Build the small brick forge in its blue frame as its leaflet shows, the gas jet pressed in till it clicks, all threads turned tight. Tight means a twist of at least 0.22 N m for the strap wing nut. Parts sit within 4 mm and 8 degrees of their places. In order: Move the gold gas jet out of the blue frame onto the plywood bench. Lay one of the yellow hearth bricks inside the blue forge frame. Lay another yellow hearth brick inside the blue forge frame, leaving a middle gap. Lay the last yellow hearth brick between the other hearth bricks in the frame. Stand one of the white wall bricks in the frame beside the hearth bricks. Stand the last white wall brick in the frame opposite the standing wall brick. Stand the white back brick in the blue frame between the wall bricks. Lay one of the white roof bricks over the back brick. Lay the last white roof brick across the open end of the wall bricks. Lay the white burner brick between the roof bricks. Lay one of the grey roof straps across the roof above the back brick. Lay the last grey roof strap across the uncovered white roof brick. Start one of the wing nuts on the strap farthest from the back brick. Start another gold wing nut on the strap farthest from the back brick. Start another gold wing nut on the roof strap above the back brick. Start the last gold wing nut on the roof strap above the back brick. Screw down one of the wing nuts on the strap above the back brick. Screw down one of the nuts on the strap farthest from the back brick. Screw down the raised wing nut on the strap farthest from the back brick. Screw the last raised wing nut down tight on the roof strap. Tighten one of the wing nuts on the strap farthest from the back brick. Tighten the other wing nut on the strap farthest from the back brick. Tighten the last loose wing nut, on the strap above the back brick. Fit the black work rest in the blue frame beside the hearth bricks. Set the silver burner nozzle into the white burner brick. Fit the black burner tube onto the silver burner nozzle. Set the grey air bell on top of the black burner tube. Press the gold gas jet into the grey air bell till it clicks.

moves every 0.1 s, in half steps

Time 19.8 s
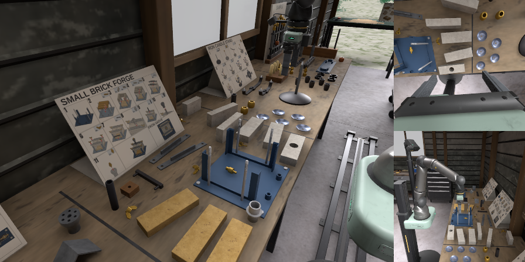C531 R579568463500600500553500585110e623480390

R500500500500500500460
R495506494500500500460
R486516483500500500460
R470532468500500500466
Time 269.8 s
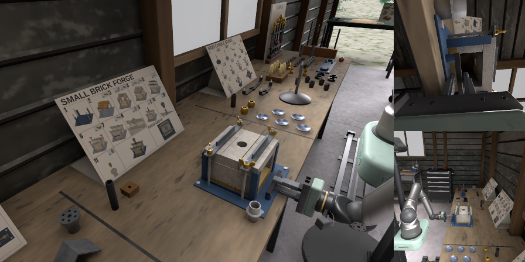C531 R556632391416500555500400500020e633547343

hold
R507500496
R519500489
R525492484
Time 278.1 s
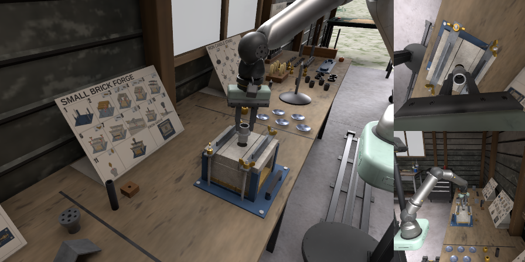C531 R533595406499600500400499504029e611498432

R501516502
R500512500
R500510500
R500508500
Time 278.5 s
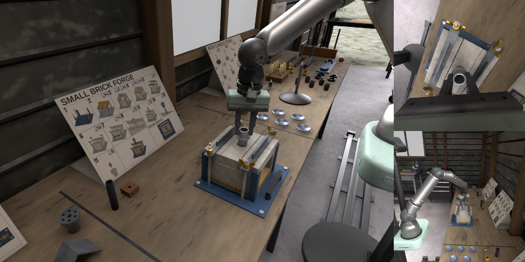C531 R533599406499600499400499504029e610499432

hold
hold
hold
R500510500
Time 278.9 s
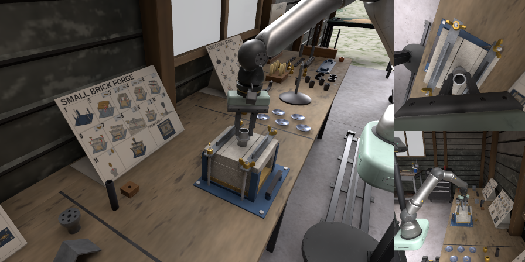C531 R533599406499600499400499504029e610499432

R500520500
R500524500
R502520499
R500514500
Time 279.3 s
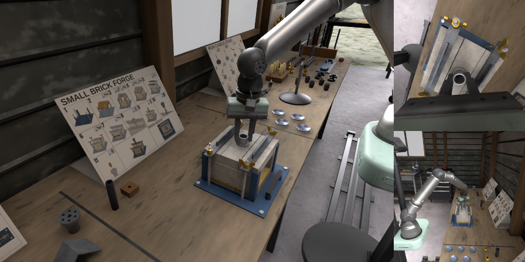C531 R533604406499600499400499504029e608501432

R499508498
R499504498
hold
R500502500
hold
R500502500499500498513
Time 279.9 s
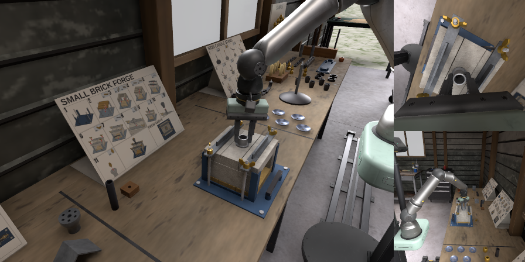C531 R533605406499600500400499504029e607501432

hold
hold
hold
R500498500
R500484500
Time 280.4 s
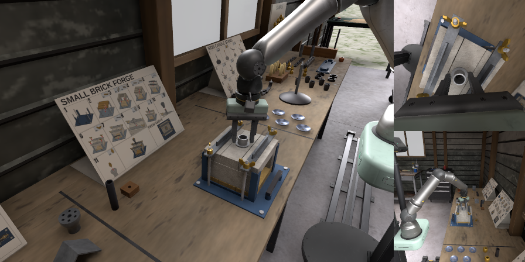C531 R533605406500600499400500504042e607502432

R500468500
R500454500
R500448500
R501462502
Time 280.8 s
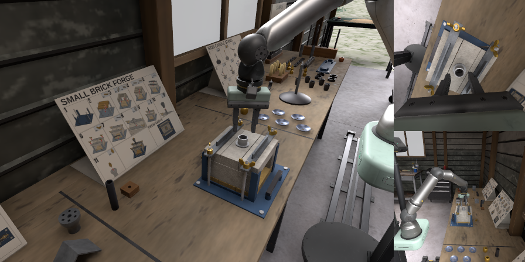C531 R533595406500600499400500504042e611499432

R500478500
R500492500
hold
hold
B500501500
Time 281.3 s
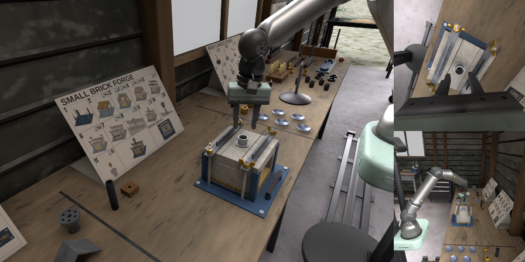C531 R533593406500600499400500504042e612498432

B501507500
B501517500
B501528500
B501539501
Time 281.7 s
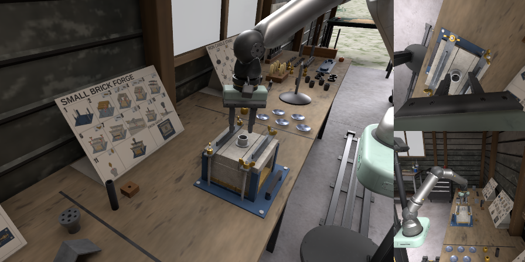C531 R528593399500600499400500504042e608498427

B501548501
B503555501
B503560500
B502563500
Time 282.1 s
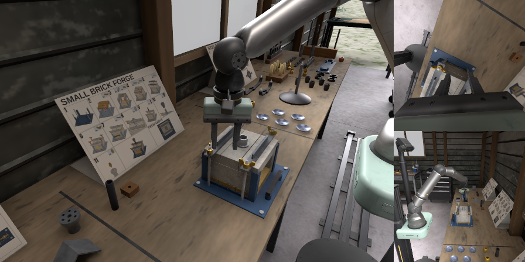C531 R514593378500600499400500504042e595498407

B502564501
B502562501
B503558501
B503551501
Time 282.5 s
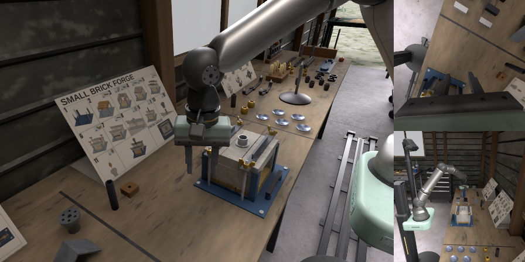C531 R499593354500600499400500503042e579498384

B501543500
B501533500
B501523500
B500511500
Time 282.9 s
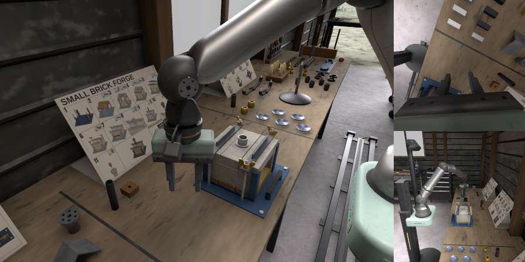C531 R492593343500600499400500503042e571498370

hold
hold
hold
hold
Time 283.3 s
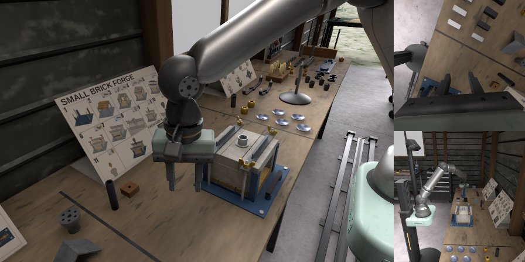C531 R492593343500600499400500503042e571498370

hold
R486504509498508501495
R469510519497520503500
R443518532493534504500
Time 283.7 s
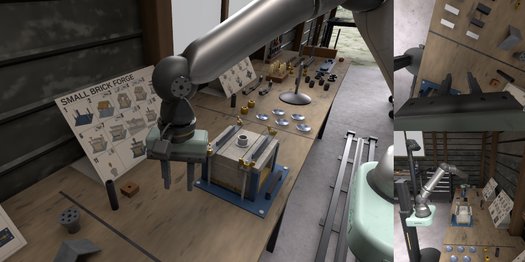C531 R487595346499600497401499514037e569499371

R424522543490546506500
R413526552490552506500
R410526552490554506500
R409526553491554508500
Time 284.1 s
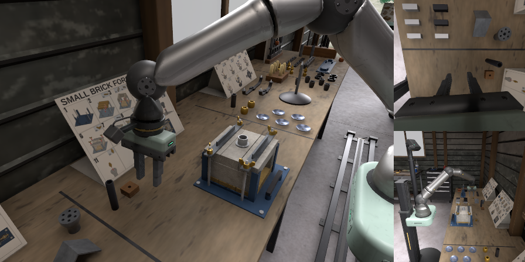C531 R468600357492599491414497552037e558510374

R410526555489554509500
R412526553489554509500
R413526552491552508500
R427522541492542506500
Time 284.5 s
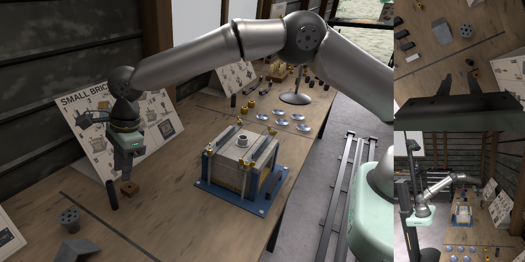C531 R451605368483598489438498579037e548525376

R446516532494532505500
R467508520495520504500
R482504510497510503500
R493500504
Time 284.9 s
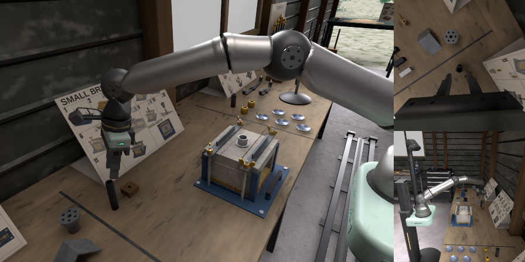C531 R442608373479597488453500588037e544533377

hold
hold
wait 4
R500502503
hold
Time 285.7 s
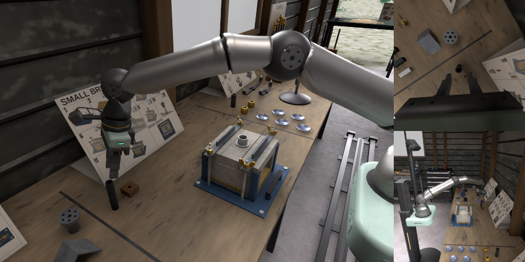C531 R442608373479597489453500588037e543533377

R500500500
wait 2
R496518498500502500503
R492536496
R489548493
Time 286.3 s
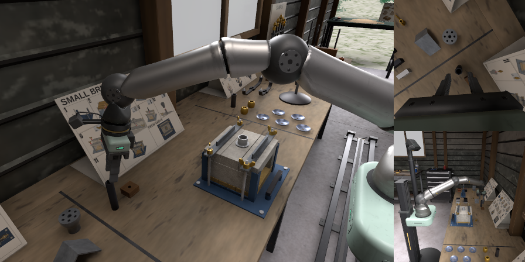C531 R441612373479597489453500589040e542536377

R488546492
R492536494
R495522497
R497508500
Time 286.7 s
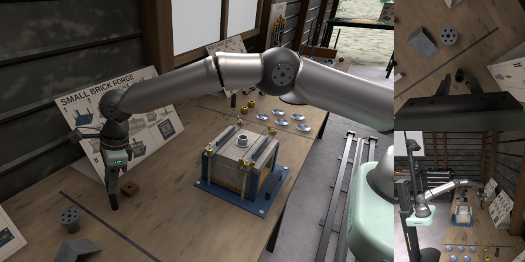C531 R440619371479597489453500589040e540542376

hold
R501500502500500500485
hold
R500500500
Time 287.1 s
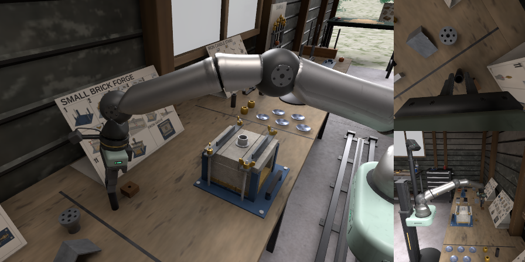C531 R439620371479597489453500589025e540542376

hold
R500500500500500500475
hold
hold
hold
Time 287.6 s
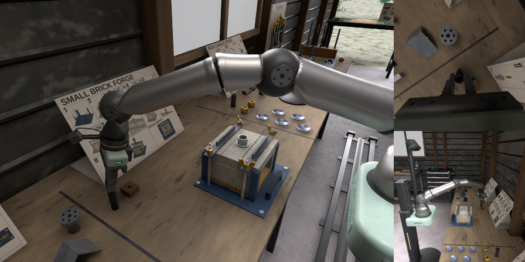C531 R439620371479597489453500589020e540542376

R500484500
R500466500
R503446500
R508436504
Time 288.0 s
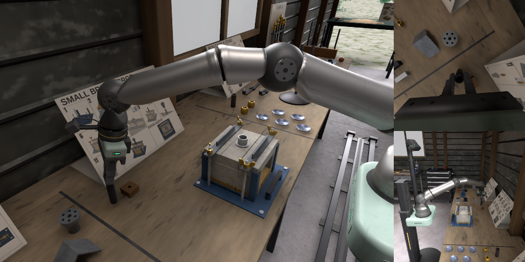C531 R440611371479597489453500589020e541539376

R532436513
R558442522
R578446528
R587454532
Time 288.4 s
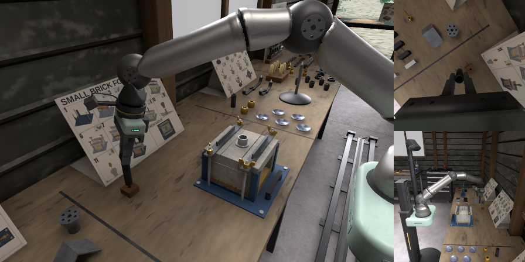C531 R453599377478597489454500589020e551520380

R591460533
R592462535
R591460533
R591460533
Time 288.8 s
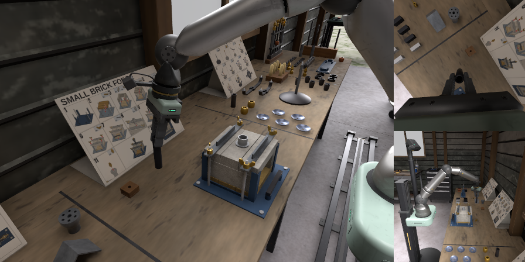C531 R474590384478597489454500589020e568502384

R591462533
R589462535
R589462535
R589462535
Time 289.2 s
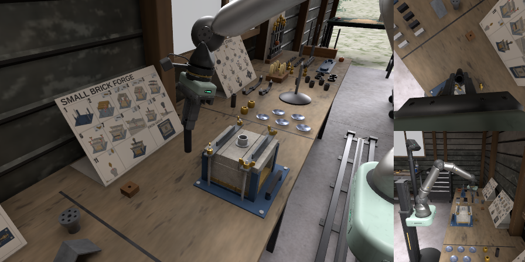C531 R491583391478597489454500589020e586490384

R589462535
R589462535
R591462533
R592462535
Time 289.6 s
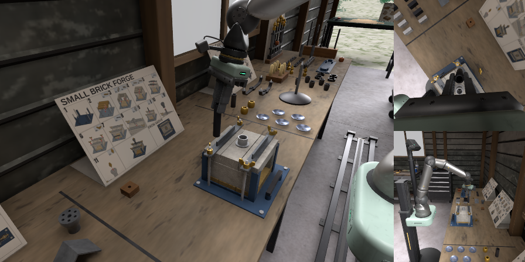C531 R512575398478597489454500589020e604482380

R591466536
R586474534
R567492527
R547512518
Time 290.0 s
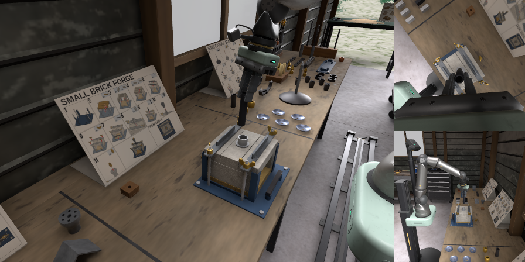C531 R531571406478597489454500589020e617479373

R522530510
R507538502
R500532500
R499518498
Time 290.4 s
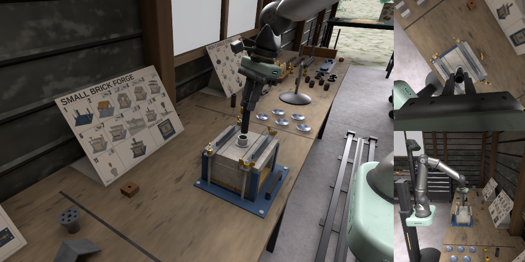C531 R533578406479597489453500589020e616479374

hold
hold
hold
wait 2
R498508501
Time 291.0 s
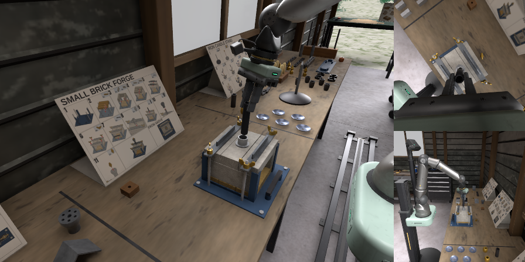C531 R533578406479597489453500589020e616479374

R498516501
R498516501
R500512500
R500510500
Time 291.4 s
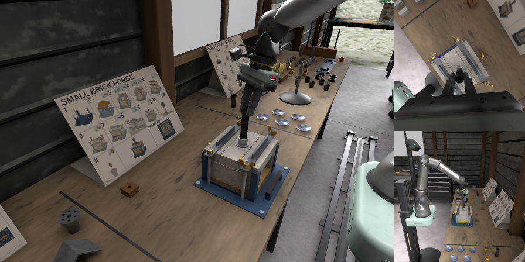C531 R533582406479597489453500589020e614479376

R500508500
hold
hold
hold
R500508500
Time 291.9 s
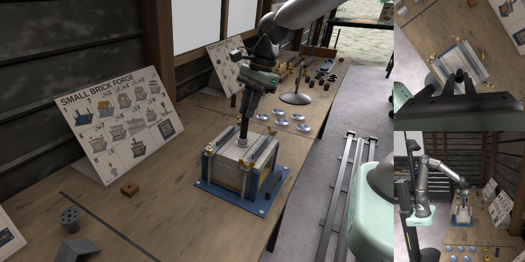C531 R533583406479597489453500589020e614479376

R500516500
R500518500
R502514499
R502510499
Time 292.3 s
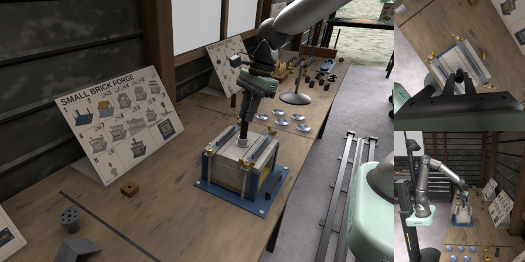C531 R533586406479597489453500589020e612480377

R500508500502500499500
hold
hold
hold
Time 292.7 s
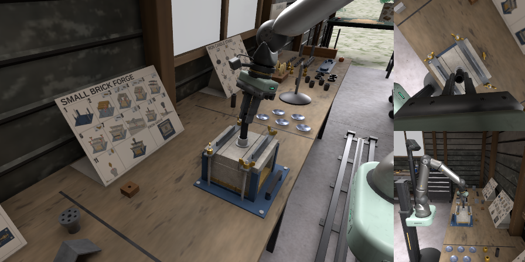C531 R533587406479597489453500588020e612480378

R500502500500500500513
hold
hold
hold
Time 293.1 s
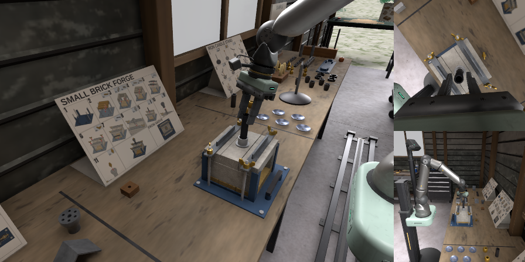C531 R533587406479597489453500588033e612480378

R500492500
R500476500
R496466498501500502533
R488464495500500503500
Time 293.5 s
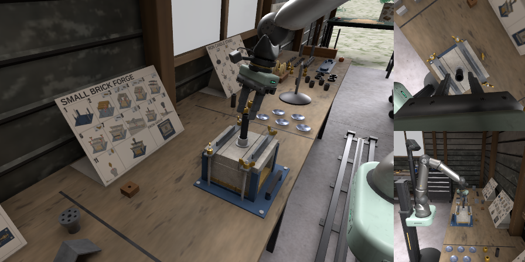C531 R532583406479597490453499588041e614479376

R469482485497502503500
R441508474497502505500
R421526465496502508500
R411530460496504508500
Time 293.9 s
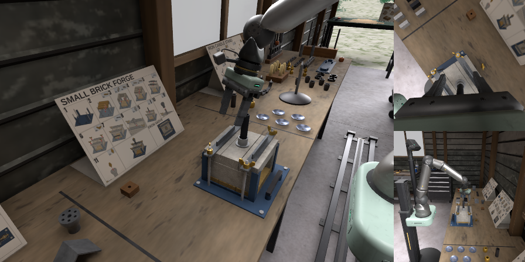C531 R518584400474596488455499589066e608481379

R409532457496504511500
R407534455496504511500
R407532458496504511500
R404532458496504511500
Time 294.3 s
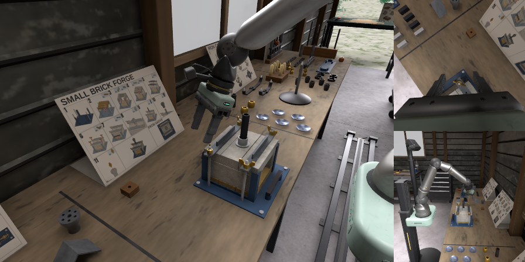C531 R497591390467593486458499591066e594486384

R406532456496504511500
R409532457496504511500
R407534458495506509500
R406534459495506509500
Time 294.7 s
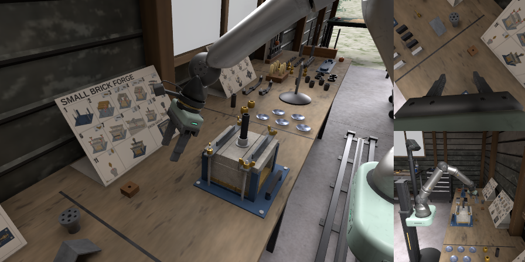C531 R479598382461591484461499592066e578495385

R407532458496504511500
R407530458496504511500
R407532458496504511500
R407534458496504511500
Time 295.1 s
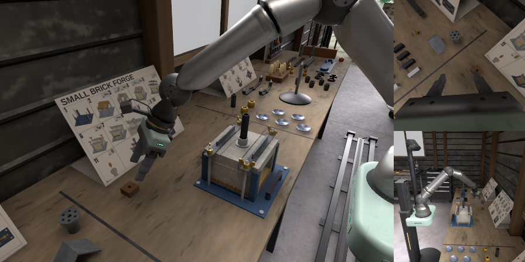C531 R456606371453586482464499593066e563507382

R407532458496504511500
R406532459496504511500
R407532461496504511500
R408530459496504511500
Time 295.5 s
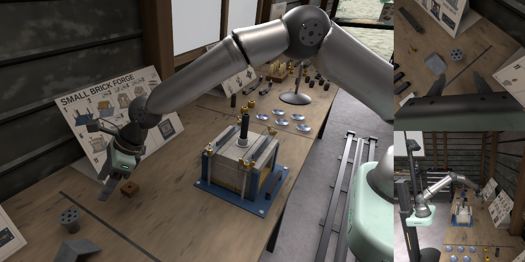C531 R435613361446582481467500594066e549522377

R419526463498504510500
R437522472498504507500
R457512484498502507500
R475508492
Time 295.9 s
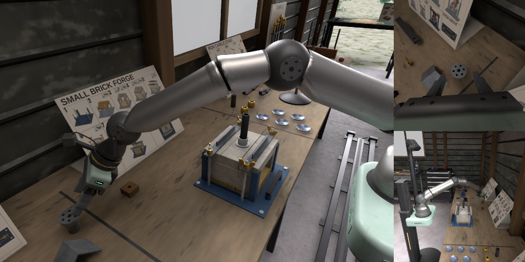C531 R424617356442579481469500595066e541537372

R488502495
hold
hold
hold
hold
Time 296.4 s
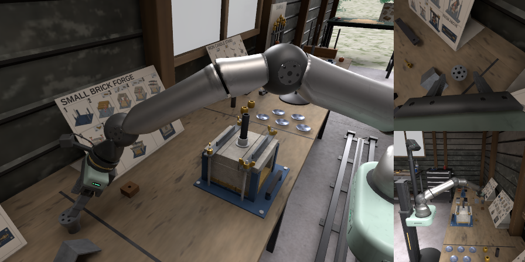C531 R422618355441579481469500595066e541538371

hold
R492516499500502500503
R483534496
R481546493
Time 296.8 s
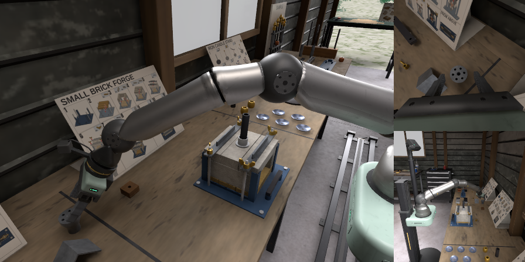C531 R420621355441579481469500595069e539543370

R481544493
R485534494
R490522495
hold
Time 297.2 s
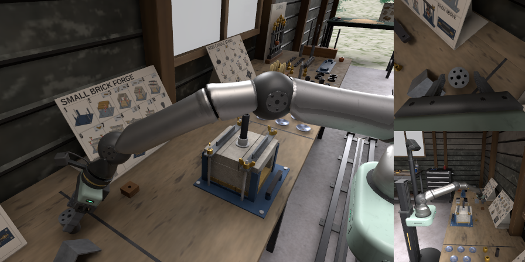C531 R417629354441579481469500595069e536552368

hold
R498498501498500501485
hold
hold
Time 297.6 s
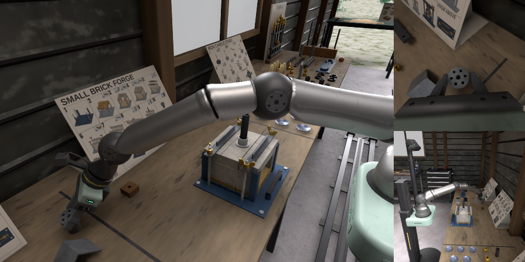C531 R417629354441578481469500595054e536552369

hold
R500500500500500500460
R500500500500500500460
R501502502502500499490
